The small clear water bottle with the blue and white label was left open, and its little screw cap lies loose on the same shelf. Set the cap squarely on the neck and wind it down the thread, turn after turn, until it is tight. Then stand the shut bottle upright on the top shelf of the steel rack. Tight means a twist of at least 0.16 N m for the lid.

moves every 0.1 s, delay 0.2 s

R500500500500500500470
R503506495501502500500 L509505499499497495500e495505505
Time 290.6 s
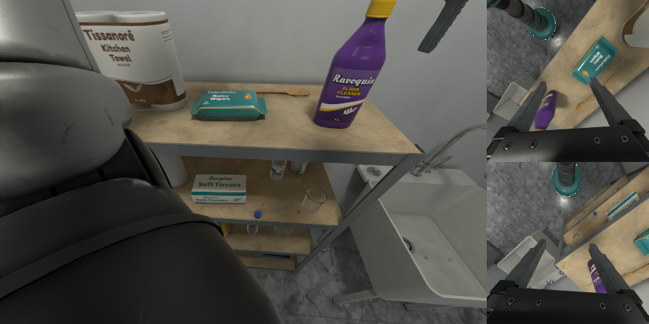C546 R555511293501600500435501576080e560466228 L503494341500600500434500575080e456468307 E549546

R508515486502506501500 L522513499498493488500e488512512
R513523477503510502500 L534520497495489481500
R517529471505513502500 L542524496491487477500
R518533467505514503500e530508455 L544525495486486476500e482528522
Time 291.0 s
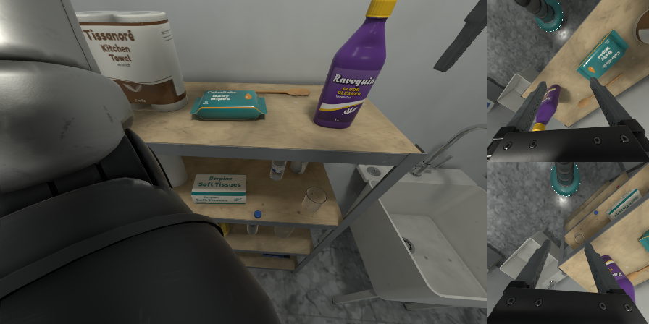C546 R558517288499600503441498581053e565466220 L511499341517599497428514568080e452472311 E549546

R518534466504514504500e535517457 L542525494483487477500e484533525
R518536469504515504500e533522459 L539526493480488479500
R517538471505515504500e530526460 L535526491477488481500
R514541474505515505500e527528464 L528526487476489483500
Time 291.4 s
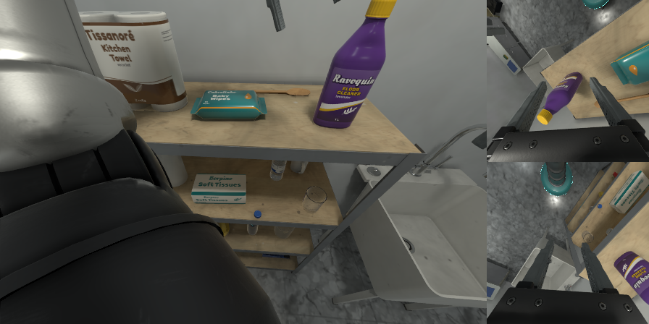C546 R566532274496599511460488591050e578472201 L529510338549585481428552546080e445484320 E549546

R512544478505516506500 L523528485475491484500
R507548486504517507500e520530477 L517531483473491486500e482551516
R502550495504516508500e519531486 L510533480472492487500e479559513
R497548503504515509500e518529496 L501532478474492489500
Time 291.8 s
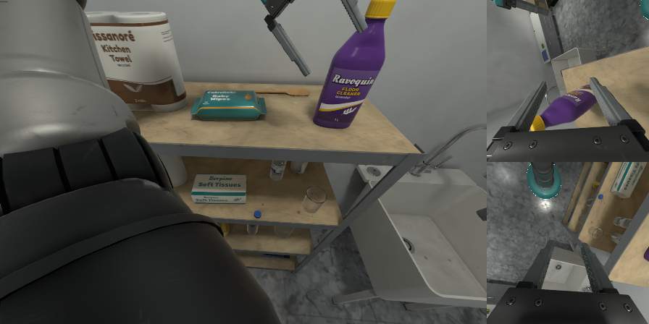C546 R571551265491597520485478596050e589484187 L540522332570560462438578510080e438501327 E549546

R492542510504513508500e516524506 L493530476477493490500
R490539514504511507500 L488529473480494491500
R488536519503510507500e512518520 L483527474485494492500
R487535522503509508500e512520524 L479526476488494493500
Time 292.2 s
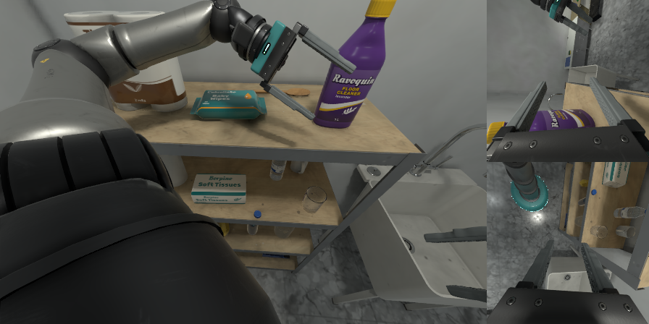C546 R568571268484594529507472596050e596495189 L538535321582533453452584475080e428534326 E549546

R484536525503509508500e510519531 L475527475489493494500
R482537528503509508500e507518537 L472527473490493494500
R481538531503509508500 L469528472490493493500
R481537532502508508500e505531537 L469528473490493492500
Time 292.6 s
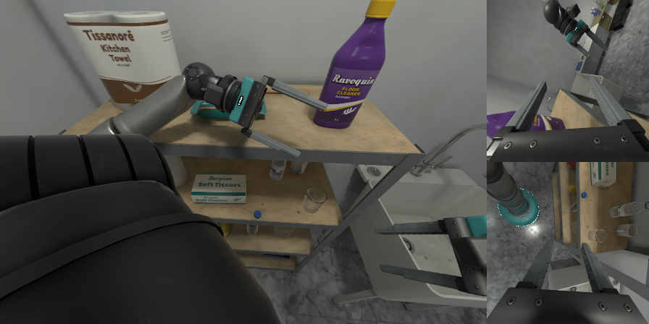C546 R561587279477591535523470593050e600503203 L527547310590517459464582456080e421565304 E549546

R481537531501509509500e503537535 L470529472491493492500
R481538530501511510500 L470529472491493492500
R480537530501512509500 L469529473491494492500
R478537530500514509500 L468530475491495492500e517499425
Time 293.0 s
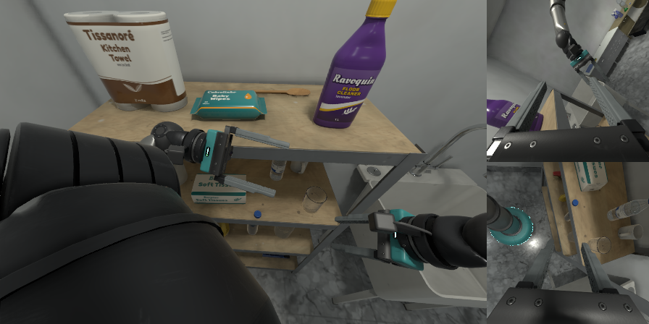C546 R552603292470586540540473588050e601518219 L514560299595501469480578441080e418576265 E549546

R476536529498518509500 L468532479489495493500e527501436
R476535526496522509500 L469535482487495493500e529502450
R477530519494526507500 L469539489485496495500e519500471
R478522513492528505500 L470542497483497497500
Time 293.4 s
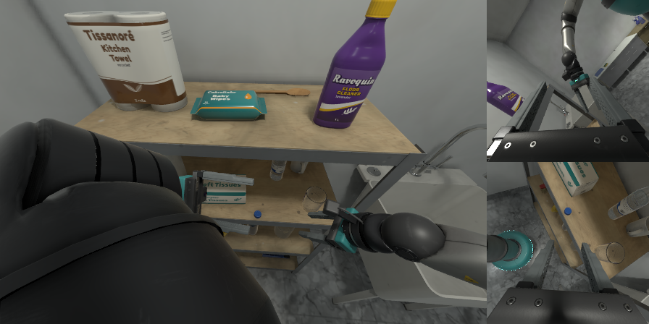C546 R541619304469583545564483575050e596536231 L500574289597486479494569428080e428576236 E549546

R477517513492530504500 L472543508481498499500
R475516515492530504500 L476544517479499501500
R474515524493524503500 L481543525478500503500
R474515534495517502500 L485542531477501505500
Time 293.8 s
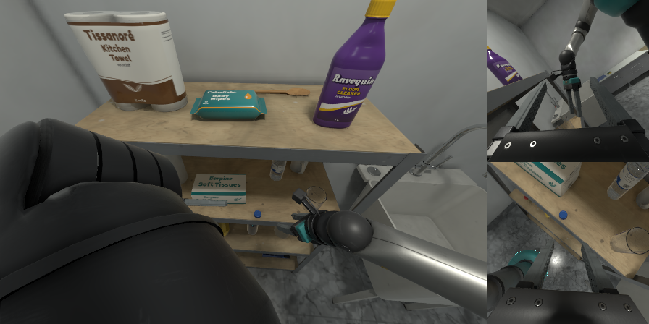C546 R531628310482587546591497542050e587554238 L488592292597480488499545411080e428577237 E549546

R475514540498509501500 L489539535477501507500
R478512541e462505530 L492534537479501507500
R484509534 L494527531483500506500
R488506526 L496520524487500505500
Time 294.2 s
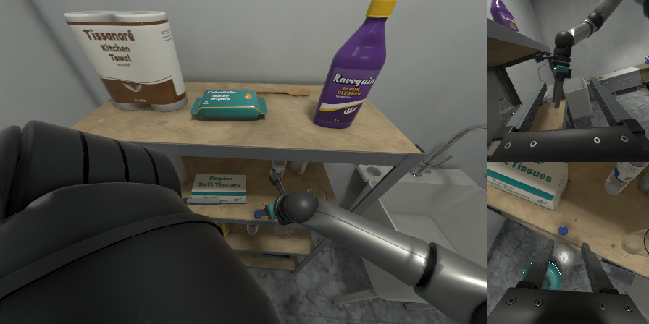C546 R521634326487589544596500527050e571560252 L483609306598484493495513401080e425582253 E549546

R493503514 L498511513492500503500
R498501505
L500501500
R501500500
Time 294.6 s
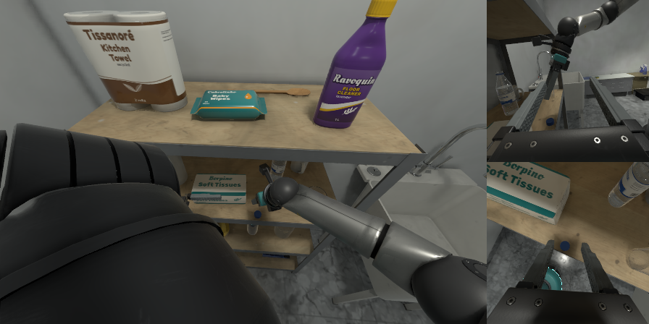C546 R517636334487589544596500527050e563561256 L482614313599487494494500400080e425583261 E549546

hold
R500504500e500503500 L500503500e500503499
R500511500e500510500 L500510500e500510499
R500518500e500518500 L500518500e500518500
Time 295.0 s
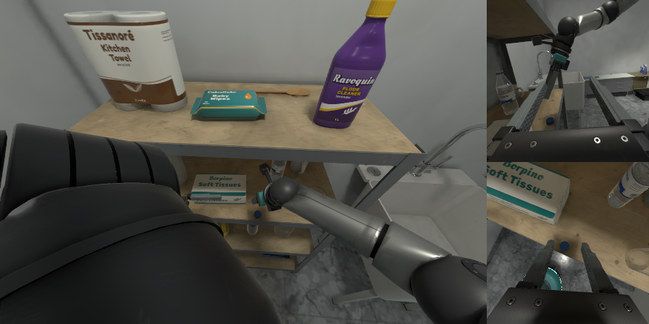C546 R517636334487589544596500528050e563560256 L482614313599488495495500400080e425582261 E549546

R500524500e499523500 L500525500e501523501
R500526500e499524499 L500526500e502524502
R500524500e499523500 L501524500e501522501
R500521500e500521500 L500521500e500521500
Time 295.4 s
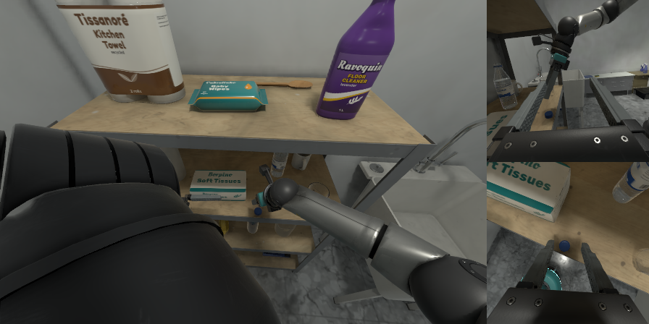C546 R517637334487589544596500528050e563560256 L482616313599487495494500400080e426582261 E549546

R500520500e500520500 L500520500e499520499
R500516500e502518500 L500516500e498518497
R500508500e503511500 L500508500e497512497
Le499504498
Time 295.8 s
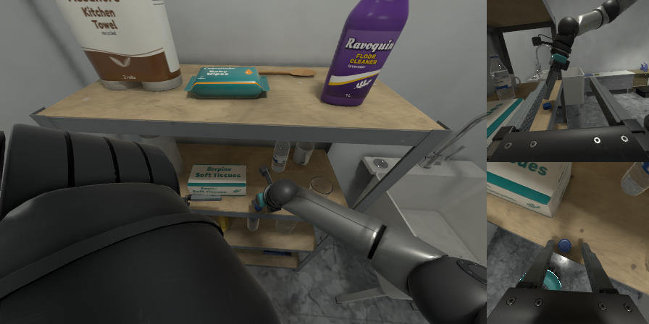C546 R517637334487589544596500528050e563561256 L482615313599487495494500400080e426583261 E549546

hold
L500501500
hold
R500501500
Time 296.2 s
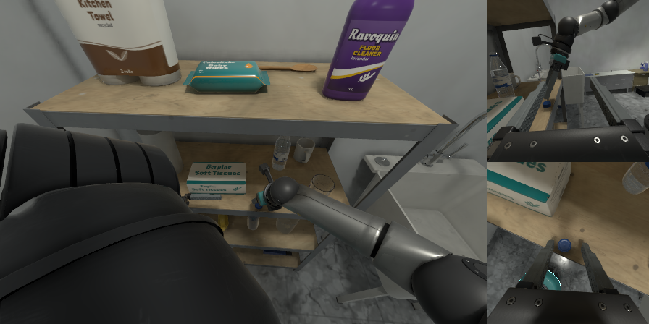C546 R517636334487589544596500528050e563561256 L482614313599487495495500400080e425583261 E549546

R498506500
R495513501
R495516501500499500500
R497515501
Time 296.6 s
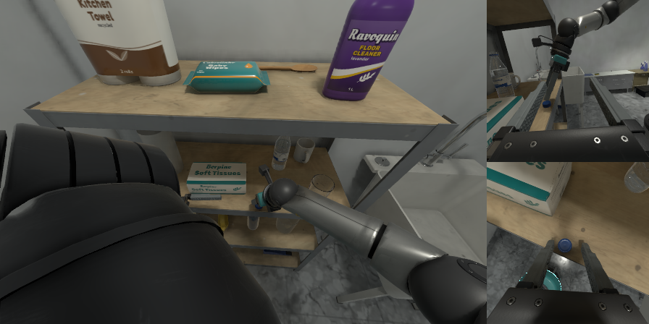C546 R516639334487589544596500528050e561562256 L482614313599487495495500400080e425583261 E549546

R499512500
R500509500
R500505500
hold
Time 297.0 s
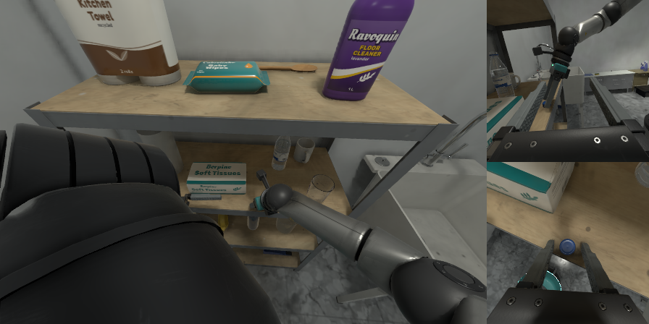C546 R515644334487589544596500528050e558565256 L482614313599487495494500400080e425583261 E549546

hold
R500502500
R500503500
hold
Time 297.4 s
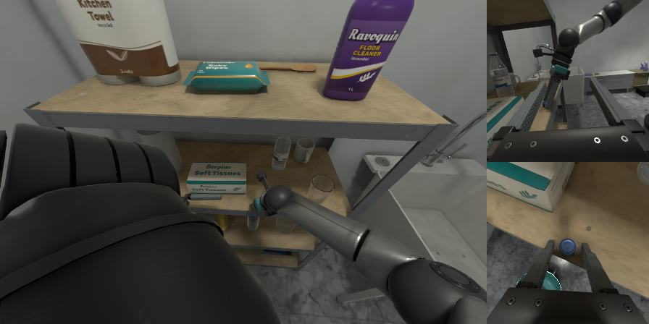C546 R516645334487589544596500528050e558565256 L482614313599487495494500400080e425583261 E549546

hold
R500501500
hold
R500500500500500501493
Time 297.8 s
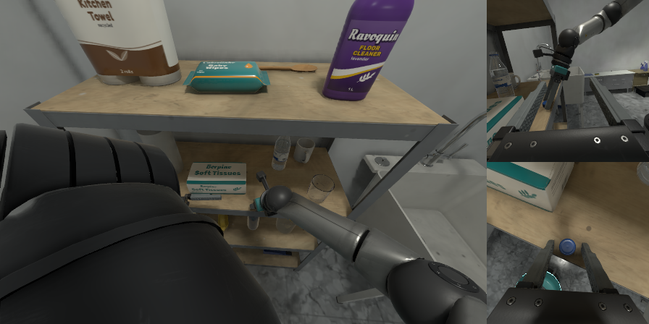C546 R516645334487589544596500528050e558565256 L482614313599487495494500400080e425583261 E549546

hold
R500500500500500500500
R499500500500500500493
hold
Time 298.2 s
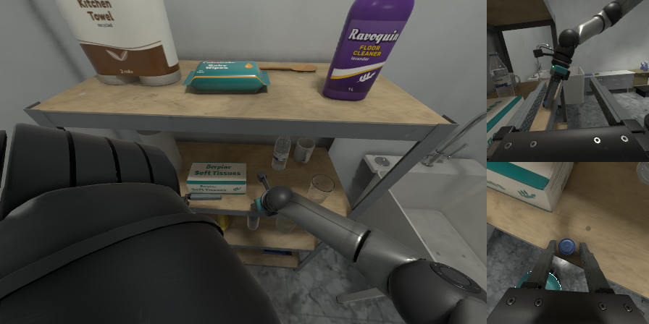C546 R516645334487589544596500528043e558565256 L482614313599487495494500400080e425583261 E549546

R500500500500500500493
hold
R500500500500500500493
hold
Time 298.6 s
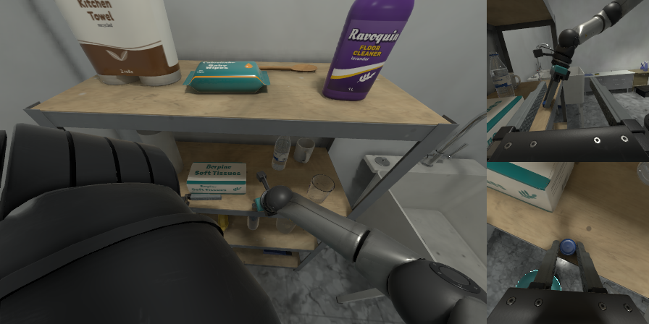C546 R515645334487589544596500528031e558565256 L482614313599487495494500400080e425583261 E549546

hold
hold
hold
R500491500
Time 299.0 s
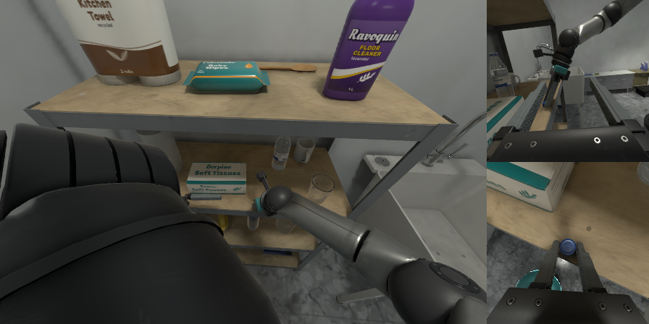C546 R515645334487589544596500528031e558565256 L482614313599487495494500400080e425583261 E549546

R500480498500499500500
R503471489500494500500
R506467477499488500500
R509466466499483500500
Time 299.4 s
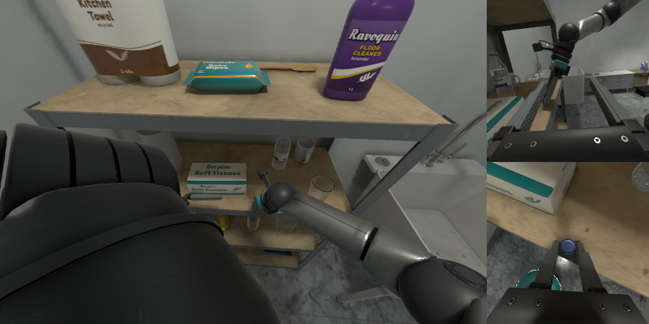C546 R516637332485588544595500532031e564562255 L482614313599487495494500400080e425583261 E549546

R511468461500479500500
R515467462500479500500e540469479
R520465466499480501500 L501500502
R526464472499482501500 L508499512500497502500
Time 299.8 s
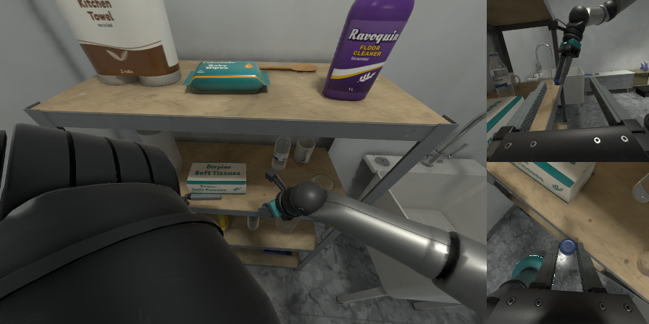C546 R521622317474588539583499556031e581551247 L482614313599487494494500400080e425583261 E549546

R530464478499484500500 L516498523500493503500
R534463484499487500500 L523497533500490503500
R536463488500488501500 L527497540500488503500
R537464491500489501500 L528497542500487504500
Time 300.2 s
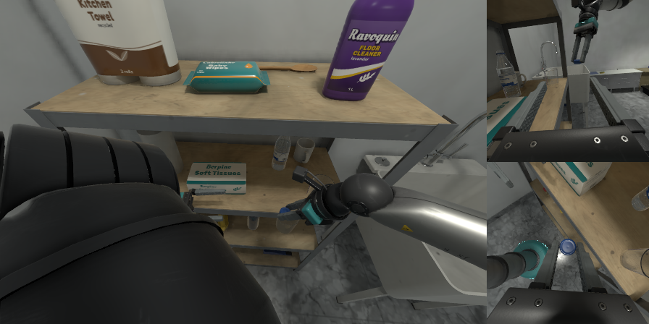C546 R535604306465589531566500575031e594537236 L490613324599491505505500400080e427585262 E549546

R538464493500490500500 L529496543500487504500
R538465493500491500500 L528496543499487504500
R539465494500491500500 L528497543499487504500
R539465494500491500500 L528497543499487504500
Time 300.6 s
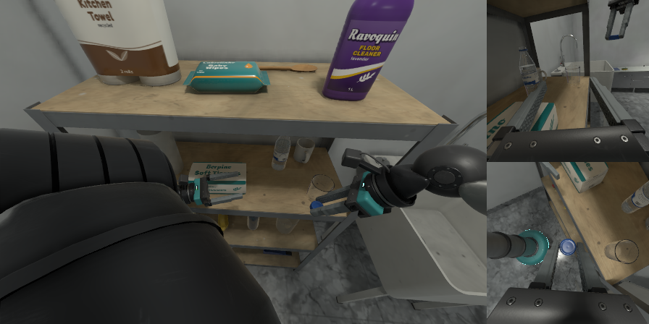C546 R550591303461589526555500583031e599530226 L501612341598496522522500402080e433589265 E549546

R538465494500491500500 L529497543499486504500
R538465494500491500500 L530498542499485504500
R538465493500491500500 L531499539499484503500
R538465493500492500500 L531501536499482502500
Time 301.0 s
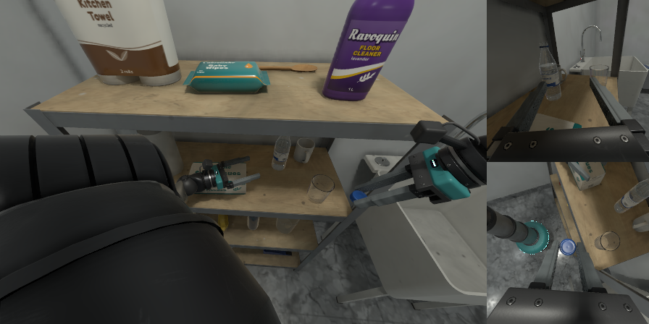C546 R567576300458588521544500590031e601525221 L514610359591501541541500409080e440593271 E549546

R535468494500492499500 L530503530499482502500
R529474496500493499500 L527504520500483501500
R521481497500495500500 L521505511500486500500
R511490498 L511504504500492500500
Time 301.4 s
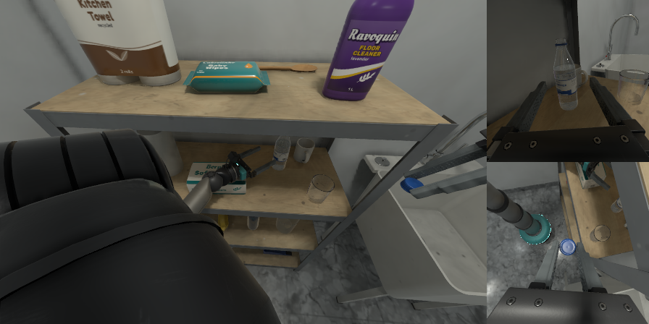C546 R582562297456588516533500594031e600519222 L526611372578503563563500422080e452597274 E549546

L503502501
hold
L500501500
hold
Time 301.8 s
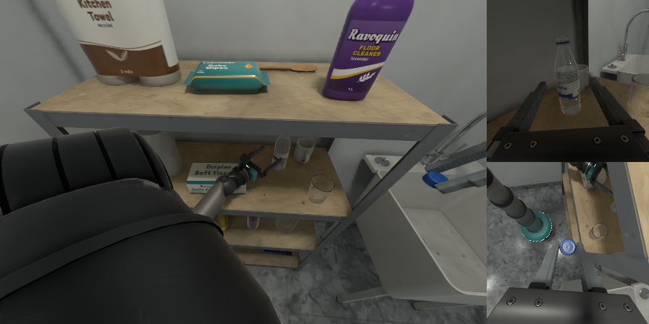C546 R585559297456588515531500595031e600518223 L529612373573503568568500427080e456598273 E549546

hold
R500500500 L507500508500499500500
L515501517
L523502525
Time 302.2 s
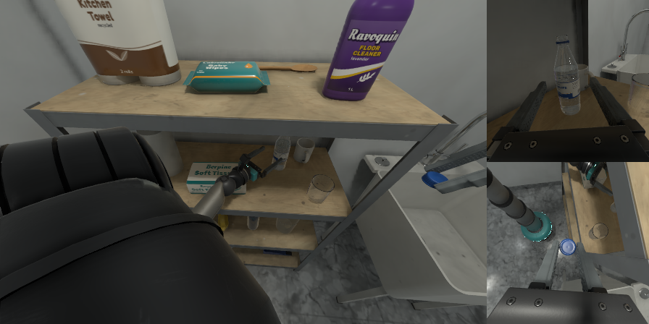C546 R585559297456588515531500595031e600518223 L531612375573503568568500427080e457598274 E549546

L527502528
L527501528
L525502525
L520502520
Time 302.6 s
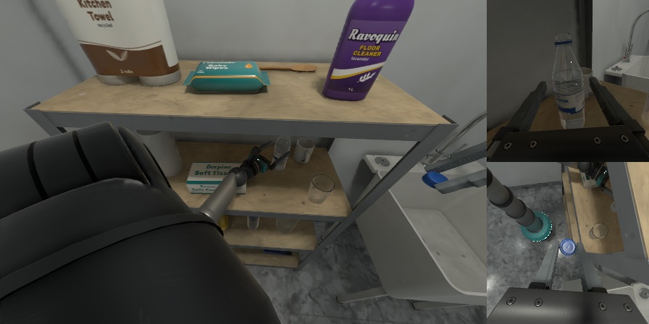C546 R585559297456588515531500595031e600518223 L542612386573503568568500427080e468598285 E549546

L514501514
L508500508
hold
hold
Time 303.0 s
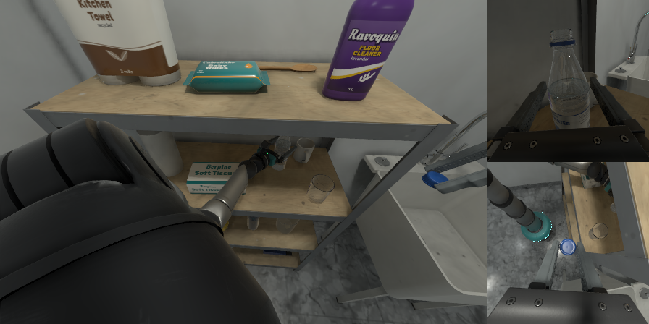C546 R585559297456588515531500595031e600518223 L548613392573503568568500427080e476596291 E549546

L499500500500499500460
L500500500500500500460
L500501500500500500460
L500500500500500500460
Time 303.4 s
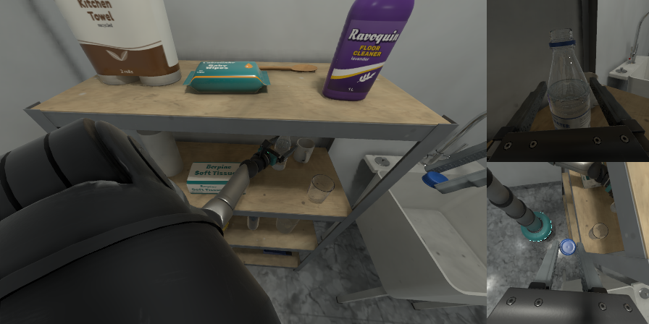C546 R585559297456588515531500595031e600518223 L548613392573503569569500427070e476596291 E549546

L500500500500500500460
L500500500500500500490
L499500500500500500490
L499500500500500500490
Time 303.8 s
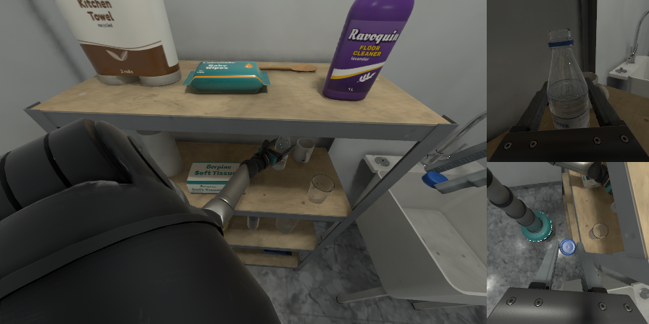C546 R585559297456588515531500595031e600518223 L549613392573503569569500427061e476596291 E549546

hold
hold
hold
hold
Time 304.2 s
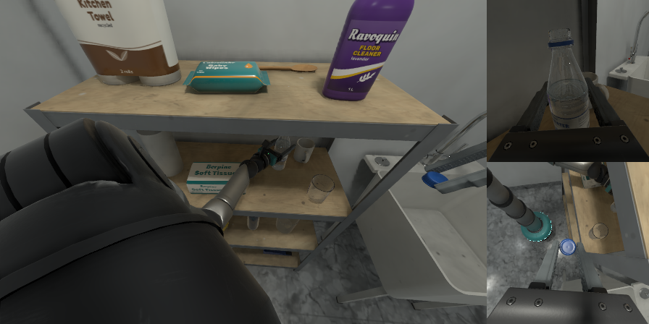C546 R585559297456588515531500595031e600518223 L548613392573503569569500427061e476596291 E549546

L500491500e486499504
L500482496e475499506
L502481481500502500500e469500499
L504488464500505500500e467501490
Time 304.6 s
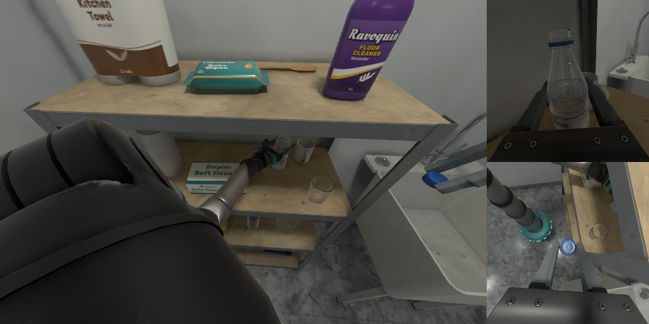C546 R585559297456588515531500595031e600518222 L548609392572504569569500428061e471596292 E549546

L506493453500506499500e468501485
L506496451500506499500e472500483
L506498450500506499500e475499483
L506497451501506499500e477498484
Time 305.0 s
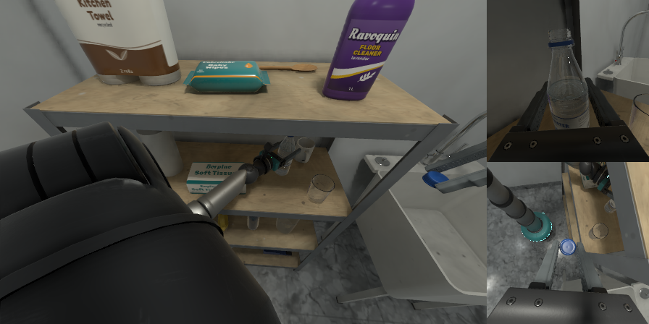C546 R585559297456588515531500595031e600518223 L550607374577504563563500423061e457596287 E549546

Re500496500 L506498450501507500500e479497485
L507497451500508500500e482496486
L510496452500508500500e484495491
L513495452500509500500e485494499
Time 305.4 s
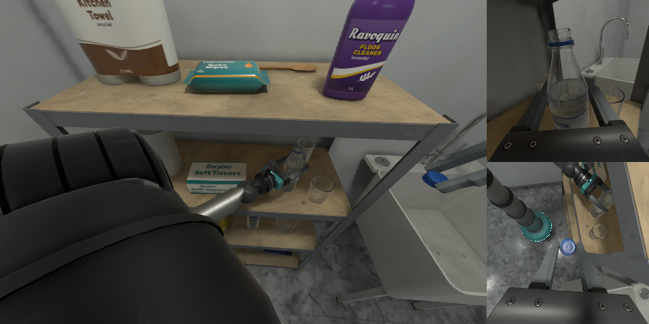C546 R585559297456588515531500595031e600517223 L553606349584504554554500416061e447595281 E549546

L516493453500512500500e486493509
L519491454500514500500e490491519
L523489455500515500500e495490529
L526487457500516500500e502489535
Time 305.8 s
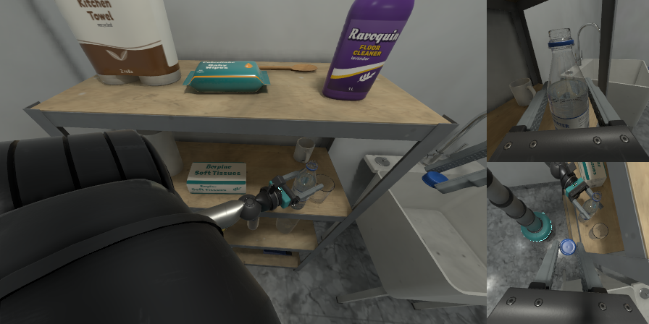C546 R585559297456588515531500595031e600517222 L559604331591504541541500409061e441592284 E549546

L528487460500517500500e509488541
L529486464500518500500
L529485467500519500500
R502501499500499500500 L530484469500519500500
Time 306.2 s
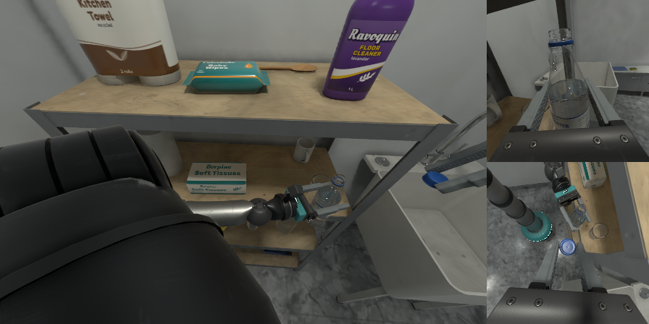C546 R585559297456588515531500595031e600517222 L573597312599503513513500401061e445587300 E549546

R510504497500497500500 L530484470500518500500
R518506494500494500500 L529484472500517501500
R521507493500493500500 L524486477500515501500
R518506495500494499500 L518490483501511500500
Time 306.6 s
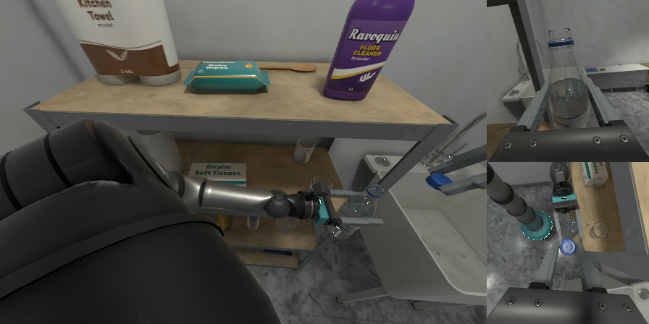C546 R589560295455588513527500596031e599518223 L584591300599503490490499401061e458581315 E549546

R510505497 L510493490501507500500
R503503499
R500502500 L500499500500500500500
R499502500
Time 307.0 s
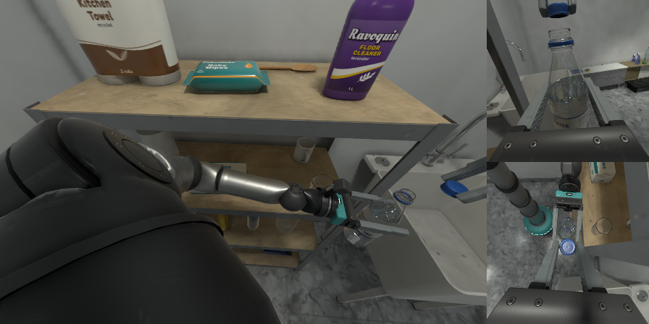C546 R594563294455589510521500598031e599519225 L589588295598504479479500402061e464578320 E549546

hold
hold
hold
E491497
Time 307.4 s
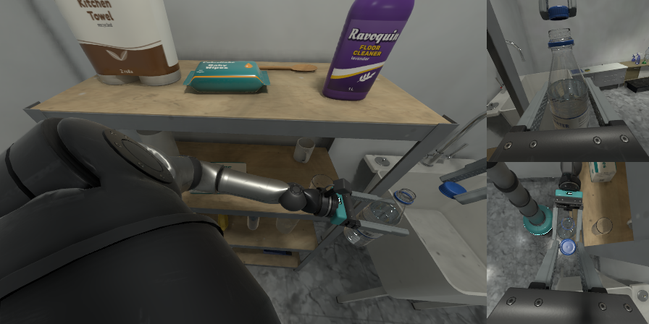C546 R593563294455589510522500598031e599519225 L589589295598504479479500402061e464579319 E549546

E468488
E436476
E411467
E402464
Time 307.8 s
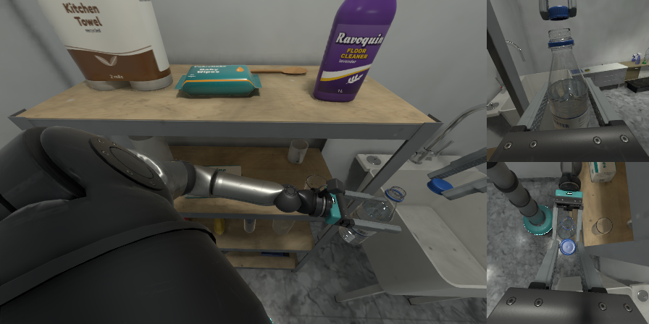C544 R586564304454589505510500599031e599520235 L582589304599504490490500400061e454579314 E542544

E415469
E445480
hold
hold
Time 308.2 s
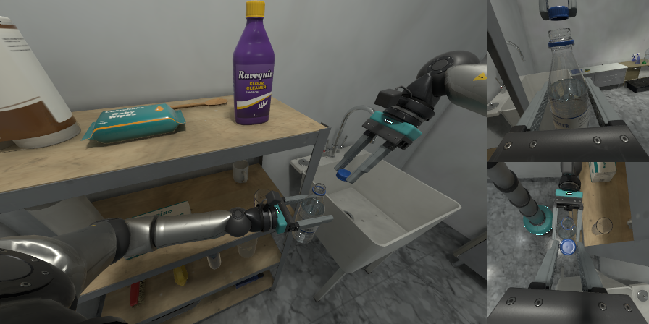C536 R554567329456589488474500596031e591523270 L550592327596504527527500404061e428582291 E521536

hold
hold
hold
hold
